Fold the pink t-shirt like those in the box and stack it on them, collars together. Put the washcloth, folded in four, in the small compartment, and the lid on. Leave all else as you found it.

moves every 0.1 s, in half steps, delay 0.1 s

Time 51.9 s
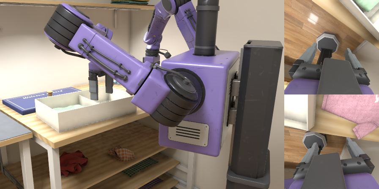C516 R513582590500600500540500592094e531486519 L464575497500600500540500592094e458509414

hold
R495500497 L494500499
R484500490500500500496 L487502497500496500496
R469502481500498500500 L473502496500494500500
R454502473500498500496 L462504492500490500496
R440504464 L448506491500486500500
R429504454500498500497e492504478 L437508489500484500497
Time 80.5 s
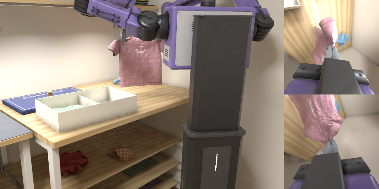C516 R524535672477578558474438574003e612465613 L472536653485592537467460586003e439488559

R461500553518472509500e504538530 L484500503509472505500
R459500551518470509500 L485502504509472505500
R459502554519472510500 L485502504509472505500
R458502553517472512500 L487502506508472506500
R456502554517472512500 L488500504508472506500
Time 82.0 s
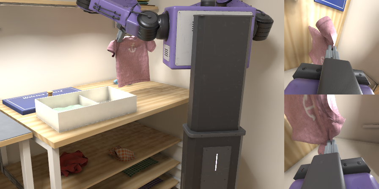C516 R505536694442557558459418540003e609484624 L466536655462584537440446559003e442484563

hold
hold
hold
hold
hold
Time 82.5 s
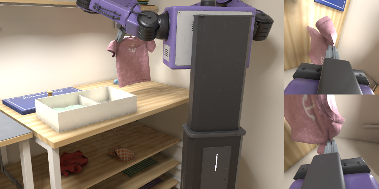C516 R505536694442557558459418540003e609484624 L466536655462584537440447559003e442484563

hold
hold
hold
hold
hold
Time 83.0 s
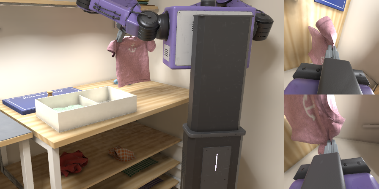C516 R505536694442557558459418540003e609484624 L466536655462584537440447559003e442484563

hold
hold
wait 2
R500500500e495494497
Re487482487
Re478470479
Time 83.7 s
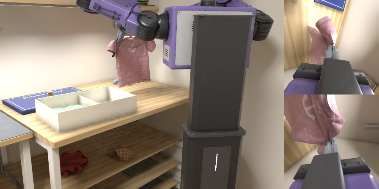C516 R505536694442557558459418540003e609484623 L466536655462584537440447559003e442484563

Re478472479
hold
hold
hold
hold
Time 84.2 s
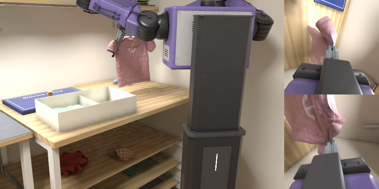C516 R505536694442557558459418540003e605480620 L466536654462584537440447559003e442484563

hold
hold
hold
R502508499 L502508499499500498500
R503518500499498498500 L503516497497502497500
R506530498499498496500 L505530496495502497500
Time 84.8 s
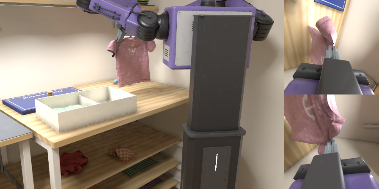C516 R505536694442557558459418540003e605480620 L466536655462584537440447559003e442484563

R507540496498498494500 L508540494493504495500
R512552490498496491500 L512550490491506495500
R517562483497496490500 L517558483488506492500
R524562475496496488500 L524558475487506490500
R532558469493496488500 L530556470484506487500
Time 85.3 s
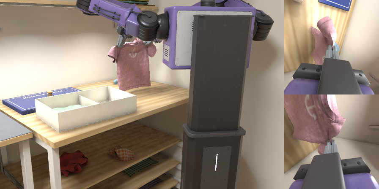C516 R507545693443561556455420540003e605482621 L468545653466588534440452564003e441487564

R536550462493496488500 L535550464484506487500
R541546459493496488500e520484499 L540544460484504487500
R543540457493496488500e520480496 L543540457486504489500
R544538456493498488500e520480496 L544538456486504489500
R546538455494498489500e518478493 L546538455486504489500
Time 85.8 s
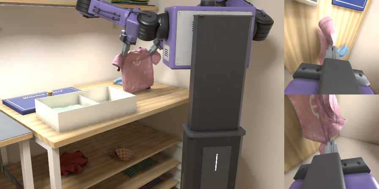C516 R515556685447568551447427542003e608479621 L475556646476594525439465571003e440490565

R543538455494498489500 L546538455486504489500
R543540455494496489500 L543538455487504487500
R541540456493496488500 L543540455486506489500
R543544457491496486500 L540542457488504489500
R541546459491496486500 L541544459487504490500
